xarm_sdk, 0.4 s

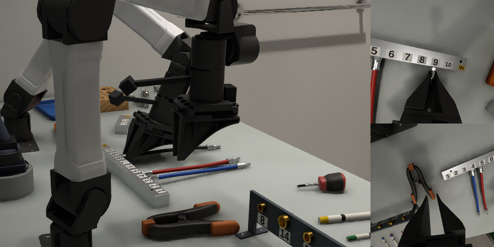R 266 -209 919, -2 0 -100, 7 100 0, 21. L 258 66 820, -38 4 -92, -12 99 9, 10. Camera -98 -1124 1278, 36 88 -30, 93 -37 2
right.set_servo_cartesian([266.3, -208.7, 919.4, -179.9, -1.3, 176.0])
right.set_gripper_position(237)
left.set_servo_cartesian([257.8, 66.0, 820.1, 174.4, -22.0, -170.9])
left.set_gripper_position(115)

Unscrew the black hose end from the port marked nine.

right.set_servo_cartesian([266.4, -208.8, 919.5, -179.9, -1.3, 176.0])
right.set_gripper_position(238)
left.set_servo_cartesian([256.9, 64.8, 821.8, 173.1, -22.0, -171.0])
left.set_gripper_position(285)
